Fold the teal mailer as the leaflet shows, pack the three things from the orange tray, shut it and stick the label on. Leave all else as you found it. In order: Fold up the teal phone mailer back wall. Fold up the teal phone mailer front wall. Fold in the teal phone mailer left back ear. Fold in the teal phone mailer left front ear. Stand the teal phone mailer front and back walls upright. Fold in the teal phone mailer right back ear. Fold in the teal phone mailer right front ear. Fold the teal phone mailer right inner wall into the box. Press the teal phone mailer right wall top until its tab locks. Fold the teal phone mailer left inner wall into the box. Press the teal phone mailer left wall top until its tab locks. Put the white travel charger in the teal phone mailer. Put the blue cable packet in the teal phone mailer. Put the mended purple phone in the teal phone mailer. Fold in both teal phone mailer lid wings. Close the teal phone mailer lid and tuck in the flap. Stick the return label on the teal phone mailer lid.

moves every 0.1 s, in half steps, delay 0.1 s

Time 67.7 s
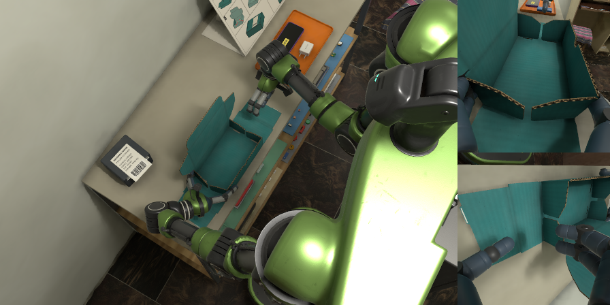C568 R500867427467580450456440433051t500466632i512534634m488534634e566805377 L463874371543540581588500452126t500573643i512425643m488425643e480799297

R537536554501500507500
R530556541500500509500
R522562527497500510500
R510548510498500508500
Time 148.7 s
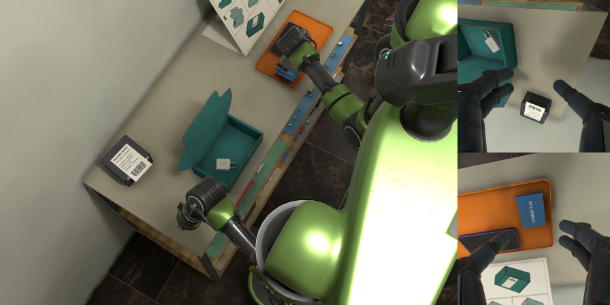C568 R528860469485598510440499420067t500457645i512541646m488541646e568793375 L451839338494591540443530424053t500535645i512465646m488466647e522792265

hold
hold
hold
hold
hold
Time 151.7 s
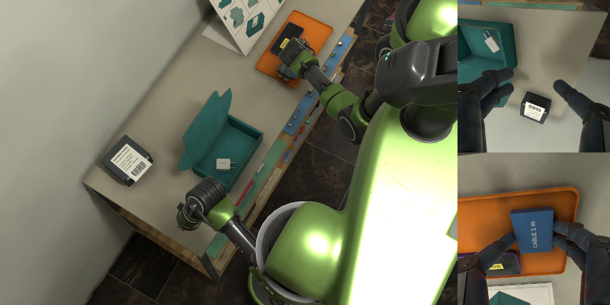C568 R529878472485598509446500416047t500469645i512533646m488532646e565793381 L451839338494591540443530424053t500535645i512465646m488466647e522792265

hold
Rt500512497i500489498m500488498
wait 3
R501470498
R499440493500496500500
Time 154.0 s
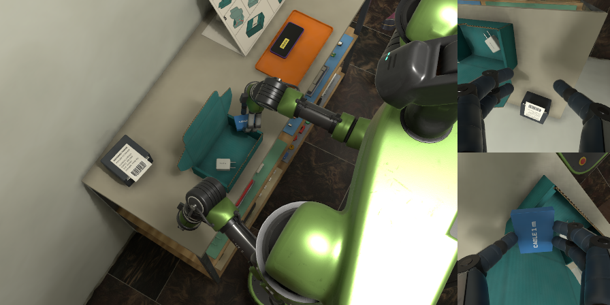C568 R487856409475595484522489403045t500470645i512532646m488532646e582792365 L451839338494591540443530424053t500535645i512465646m488466647e522792265

R446530426509500496500
R469548456511500492500
R487566482514500491500
R497570494516500491500
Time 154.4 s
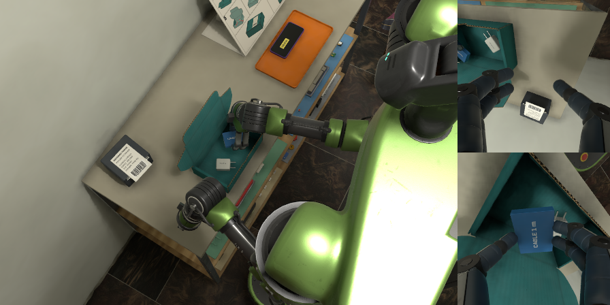C568 R480863400478597489522494403045t500470645i512532646m488532646e578793369 L451839338494591540443530424053t500535645i512465646m488466647e522792265

R502570496514500491500
R501562498513500493500
R503552499
R503542499
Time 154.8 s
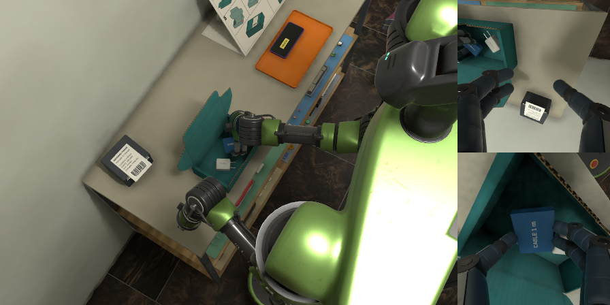C568 R480873400483598496522500402045t500470645i512532646m488532646e574793370 L451839338494591540443530424053t500535645i512465646m488466647e522792265

R501534498
R501530498
R501522498
hold
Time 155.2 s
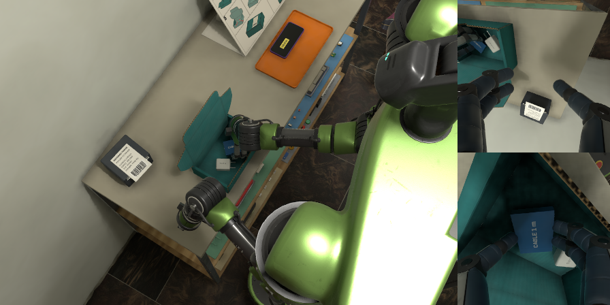C568 R479879400483598497522500402045t500470645i512532646m488532646e573793370 L451839338494591540443530424053t500535645i512465646m488466647e522792265

hold
hold
hold
R501498498
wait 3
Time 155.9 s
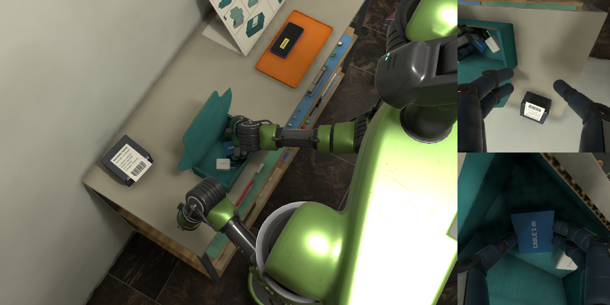C568 R479879400483598496522500402045t500470645i512532646m488531646e572793370 L451839338494591540443530424053t500535645i512465646m488466647e522792265

R502500501t500507499i500494499m500493499
R502502501t500501500i500499500m500499500
Rt500499500i500501500m500501500
R504502500t500498500i500503500m500503500
Rt500497500i500504500m500504500
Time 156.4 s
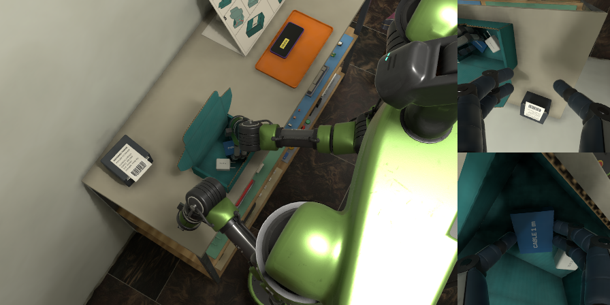C568 R479879400483598496522500402049t500467645i512533646m488534647e572793370 L451839338494591540443530424053t500535645i512465646m488466647e522792265

Rt500494500i500507500m500506500
R503502499t500493500i500508501m500504500
Ri500509501m500503500
Ri500508501
Ri500508501
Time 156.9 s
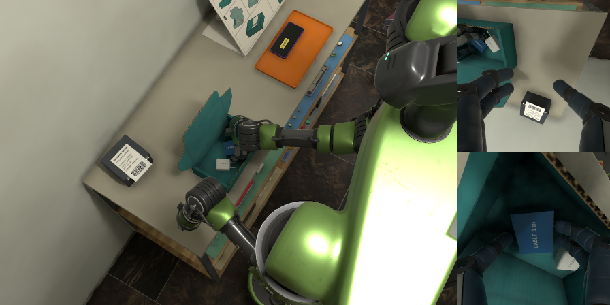C568 R479879400483598496522500402061t500460645i512538646m488538647e572793370 L451839338494591540443530424053t500535645i512465646m488466647e522792265

Ri500508501
hold
R504492497i500508501
R504466497
R503430499495500504500t500500501
R502390501485500510500i500496500
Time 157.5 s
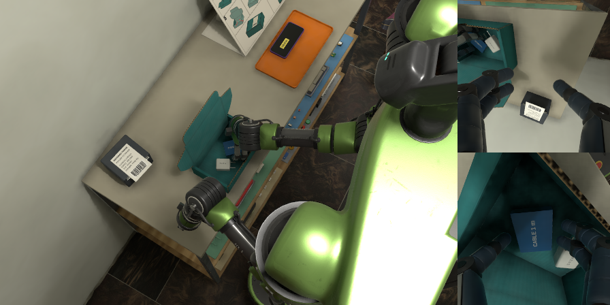C568 R479875400483598496522500402065t500460645i512545647m488538647e574793370 L451839338494591540443530424053t500535645i512465646m488466647e522792265

R513376514476500515500i500494500
R536394544476498515500i500493500
R562426576483498511500
R581456604486498509500
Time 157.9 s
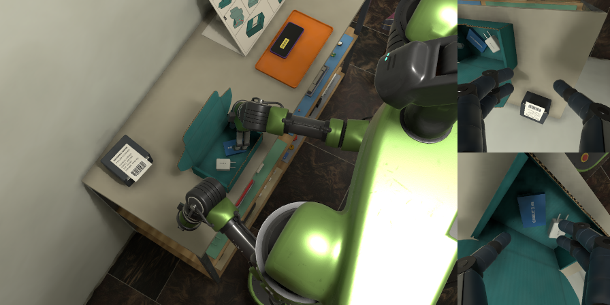C568 R483858405476596485523490403062t500460646i512539647m488538647e581793367 L451839338494591540443530424053t500535645i512465646m488466647e522792265

R590472616490500506500t500499500i500500499m500501500
R590482620493502505500
R581486611496504503500t500495500i500505500m500505500
R563492590500508500500
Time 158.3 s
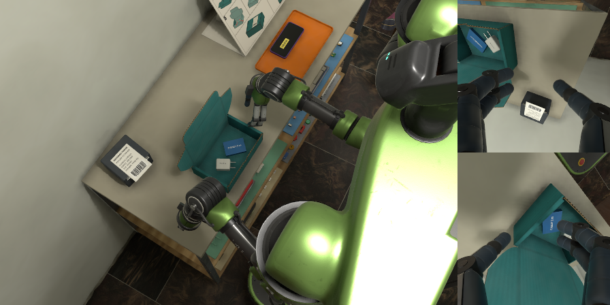C568 R497855423473594480522486404064t500459646i512540646m488540647e581792362 L451839338494591540443530424053t500535645i512465646m488466647e522792265

R544494571502512496500t500494499i500506500m500506500
R530498559503516495500t500495500i500506500m500506500
R524498553503518495500t500494500i500506500m500506500
R522498552501518494500t500493500i500507500m500507500
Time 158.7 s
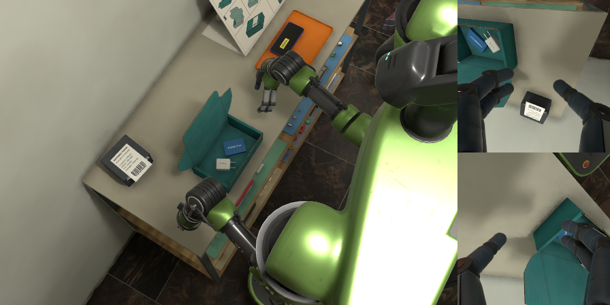C568 R502854434473595482515486402077t500452646i512547647m488547647e578793363 L451839338494591540443530424053t500535645i512465646m488466647e522792265

R521498550501518494500
R520498551502516492500t500493500i500507500m500507500
R521500550504516493500i500506500m500506500
R521500550504516493500t500492500i500508500m500508500
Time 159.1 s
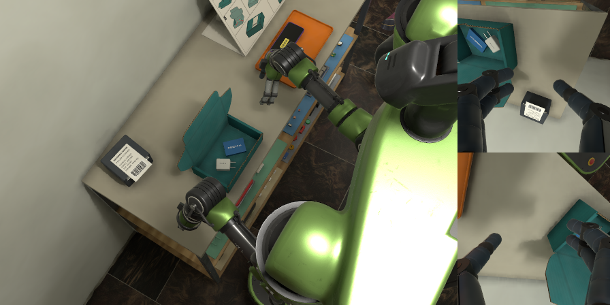C568 R506854442475596485506486401092t500445646i512554647m488554647e575793366 L451839338494591540443530424053t500535645i512465646m488466647e522792265

R521498550503518495500
R521498550503518495500t500492500i500508500m500508500
R520498551503518495500
R520498551504516493500t500492500i500508500m500508500
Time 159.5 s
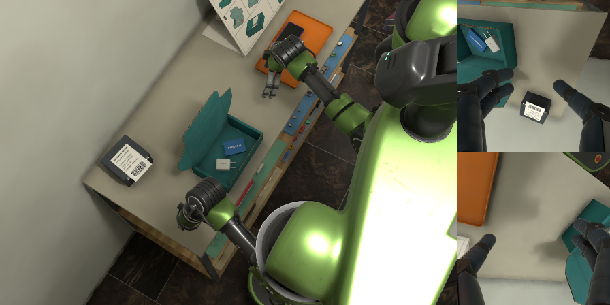C568 R509854450476596489496487401109t500436646i512562647m488562647e572793369 L451839338494591540443530424053t500535645i512465646m488466647e522792265

R521498550502516492500
R521498550502516492500t500492500i500508500m500508500
R521498550501518494500m500506500
R520498551503518495500t500493499i500508499m500508499
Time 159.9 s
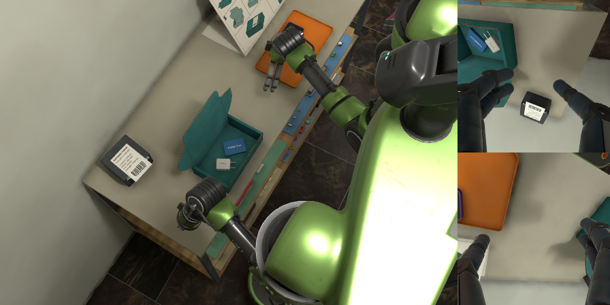C568 R512854458479597491487488402126t500428646i512571647m488571647e569793374 L451839338494591540443530424053t500535645i512465646m488466647e522792265

R520498551503518495500t500495498i500505498m500505498
R520498551503516495500t500492496i500507496m500507496
R521498550501516494500t500495497i500505497m500505497
R521498550501516494500t500492495i500508495m500508495
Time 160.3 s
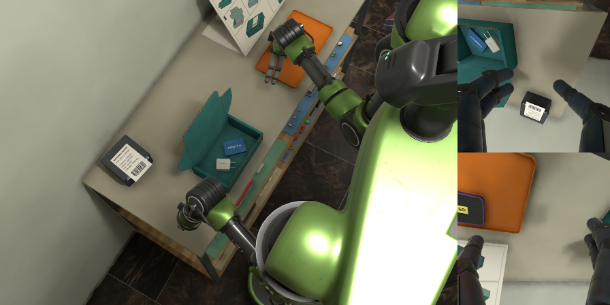C568 R515854467481598494478490403126t500420642i512578644m488578644e566793379 L451839338494591540443530424053t500535645i512465646m488466647e522792265

R521498550502518492500t500493496i500508496m500507496
R520498551504518493500t500492494i500509494m500509494
R521500554504518493500t500494495
R527506569504522493500t500495496i500505496m500505496
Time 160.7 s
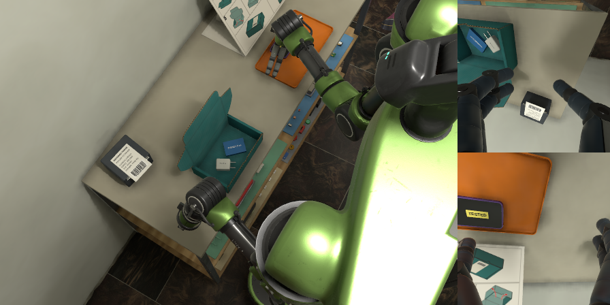C568 R518854475484599497468492406126t500412637i512587638m488587638e563792385 L451839338494591540443530424053t500535645i512465646m488466647e522792265

R533516583503528490500t500497498
R539524602504534488500
R542530613505536487500
R544534618505538487500
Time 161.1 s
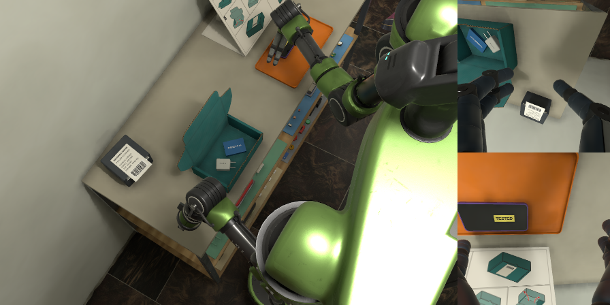C568 R523858490489599500453495412126t500409635i512590636m488590636e558789397 L451839338494591540443530424053t500535645i512465646m488466647e522792265

R541530606505534487500
R530518572503524490500
hold
hold
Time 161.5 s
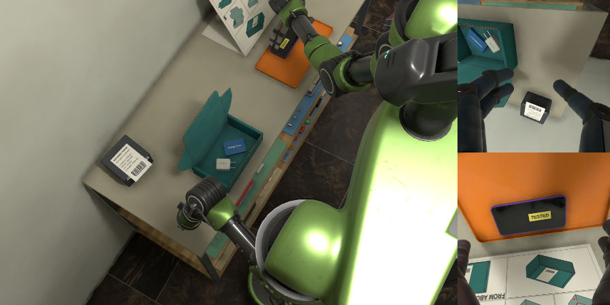C568 R528862503495600502440499420126t500409635i512590636m488590636e553782411 L451839338494592540443529424053t500535645i512465646m488466647e522792265

R503498499503502499500
hold
hold
hold
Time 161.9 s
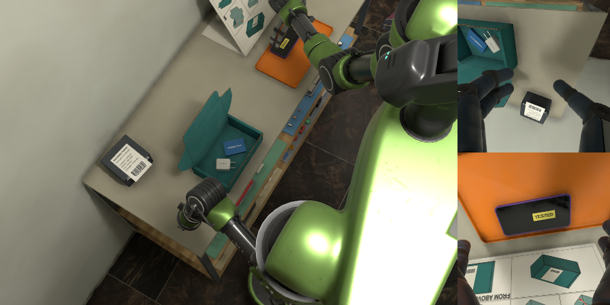C568 R529862504495600504439500421126t500409635i512590636m488590636e553782411 L451839338494591540443530424053t500535645i512465646m488466647e522792265

R498536499500490500500
R500570500500482500500
R501586498500482500500
R501578498
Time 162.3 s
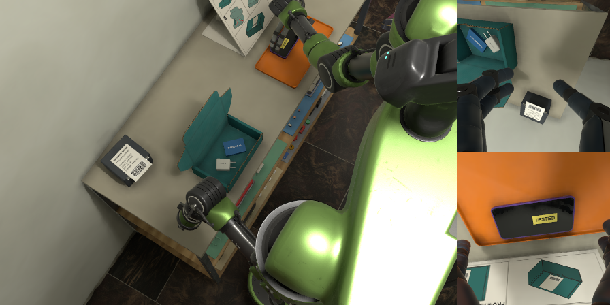C568 R529870504495600503445500417126t500409635i512590636m488590636e552781414 L451839338494591540443530424053t500535645i512465646m488466647e522792265

R501566498
R501554498
R499536497
hold
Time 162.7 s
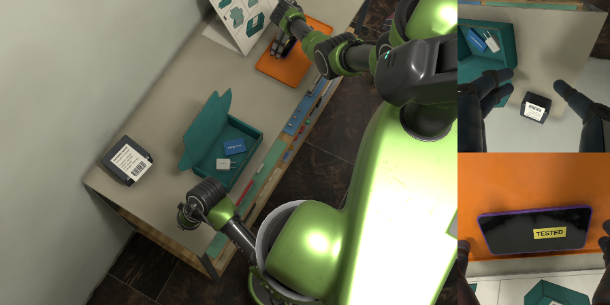C568 R529880504495600503446500416126t500409635i512590636m488590636e550776421 L451839338494591540443530424053t500535645i512465646m488466647e522792265

R500506496
Rt500503503i500496503m500497503
Rt500511508i500488508m500489508
Rt500511508m500489508
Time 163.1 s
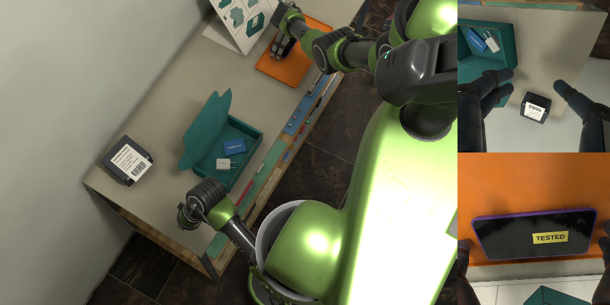C568 R529881504495600503446500416126t500412637i512587639m488587639e549775422 L451839338494591540443530424053t500535645i512465646m488466647e522792265

Rt500513508i500488507m500487508
Rt500505503i500497502m500496502
Rt500510504i500493503m500492503
Rt500517505i500488504m500487504
Rt500518506i500486505m500486505
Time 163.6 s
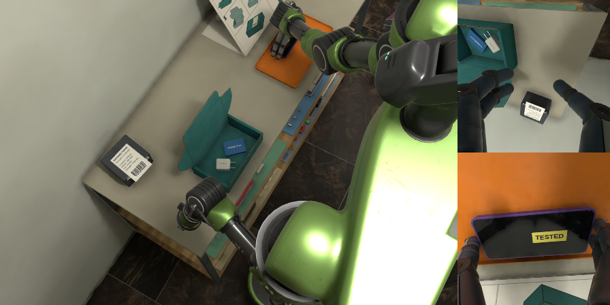C568 R529880504495600503446500416126t500420643i512581643m488580643e549775422 L451839338494591540443530424053t500535645i512465646m488466647e522792265

Rt500519507i500485506m500484506
hold
Ri500485506
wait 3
R501472498
R501444494
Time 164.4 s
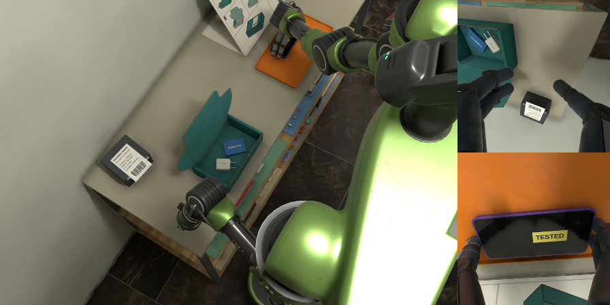C568 R528880504495600503446500416126t500421643i512580643m488579644e549776421 L451839338494591540443530424053t500535645i512465646m488466647e522792265

R494422481497500501500
R488414458495500504500
R473422422490500506500
R462434392486500509500
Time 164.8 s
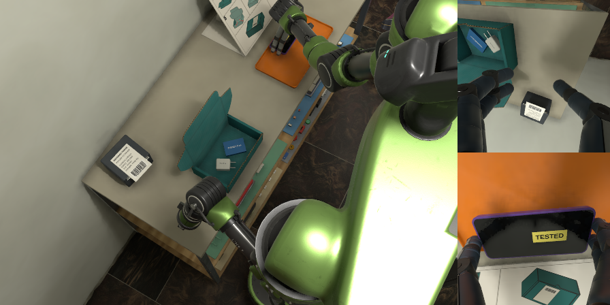C568 R527868500494600501446498416126t500421643i512580643m488579644e554784409 L452839338494592540443529424053t500535645i512465646m488466647e522792265

R455442372483498511500
R451448363480498512500
R450450360480498512500
R449450357480500512500
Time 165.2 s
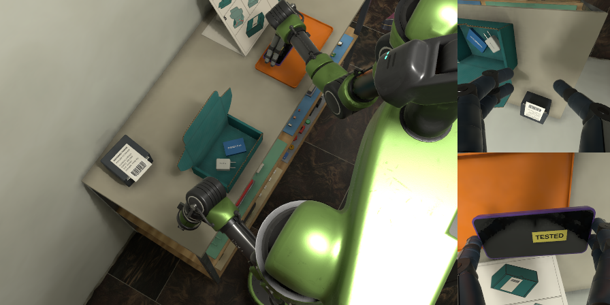C568 R519860479488599492447487416126t500421643i512580643m488579644e558789394 L451839338494591540443530424053t500535645i512465646m488466647e522792265

R449452357480500512500
R449454357480500512500
R447464356479500514500
R448474355479500514500
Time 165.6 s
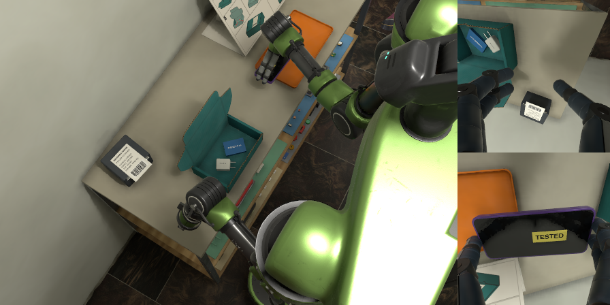C568 R511853457482597483448476418126t500421643i512580643m488579644e563792382 L451839338494591540443530424053t500535645i512465646m488466647e522792265

R447482352477500513500
R446484354478500511500
R443488361481500510500
R440494371
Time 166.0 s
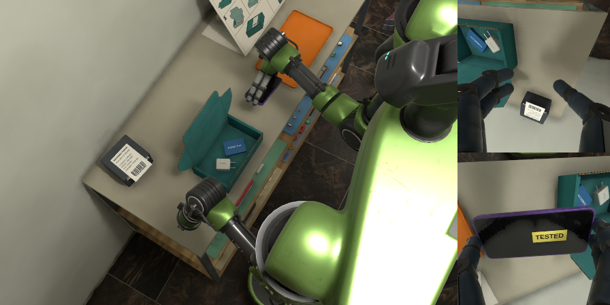C568 R503850435476593473450464421126t500421643i512580643m488579644e568793374 L451839338494591540443530424053t500535645i512465646m488466647e522792265

R436502382
R431508391497500501500
R427510398500500500500
R427512403503500499500t500518506m500483506
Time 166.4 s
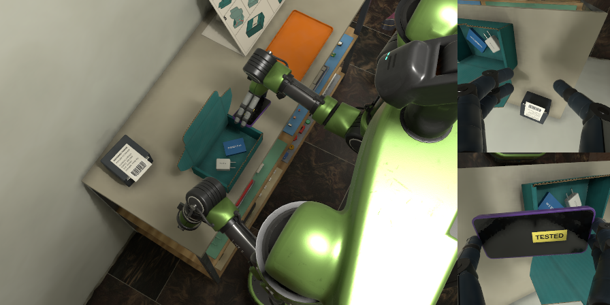C568 R492851417475592471451462422126t500421643i512580643m488579644e569793372 L451839338494591540443530424053t500535645i512465646m488466647e522792265

R426512404504500497500
R426512404505500498500
R427512403504500497500
R432514407505500498500
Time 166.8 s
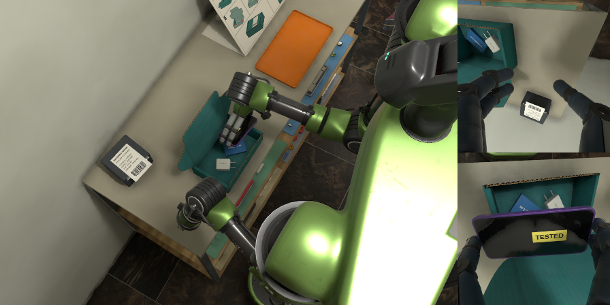C568 R480853402477593473450465421126t500421643i512580643m488579644e566793373 L451839338494591540443530424053t500535645i512465646m488466647e522792265

R449528430511500492500
R470548459519500490500
R487564482526500485500
R497570494527500483500
